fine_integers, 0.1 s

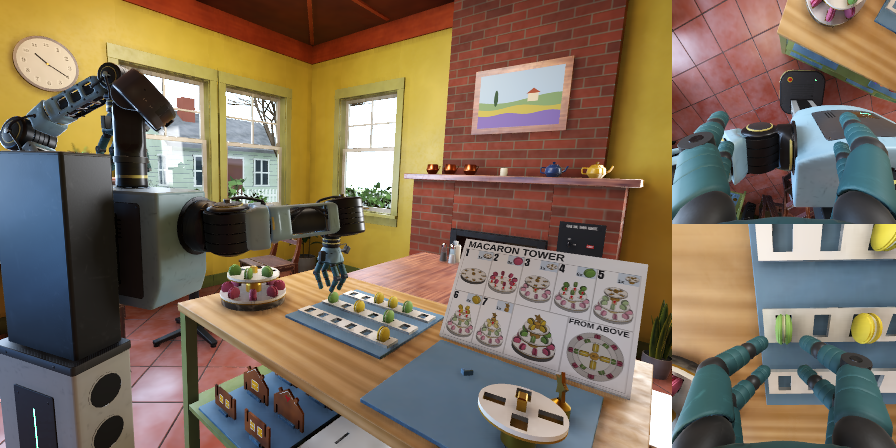R 555 -273 78, 0 0 -100, -37 -93 0, 31, tips 19 -24 131, 19 24 131, -19 23 131, -19 -24 131. L 179 181 453, 0 0 -100, 0 -100 0, 112, tips 19 66 131, 19 -66 131, -19 -66 131, -19 66 131. Base. Camera -514 -678 451, 93 34 -14, 35 -94 3
55543,-27292,7794,-30833,5920,34,3144,1857,-2384,13088,1857,2380,13133,-1857,2314,13082,-1857,-2352,13109,17919,18142,45267,31390,-9,-28,11170,1857,6611,13104,1857,-6607,13104,-1857,-6607,13104,-1857,6614,13101,0,0,0

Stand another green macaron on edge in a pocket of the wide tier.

55495,-27163,5026,-30827,5923,28,3193,1857,-2358,13090,1857,2365,13129,-1857,2285,13074,-1857,-2320,13117,17946,18142,45266,31389,-8,-32,11170,1857,6611,13104,1857,-6607,13104,-1857,-6607,13105,-1857,6615,13101,-6,3,-1
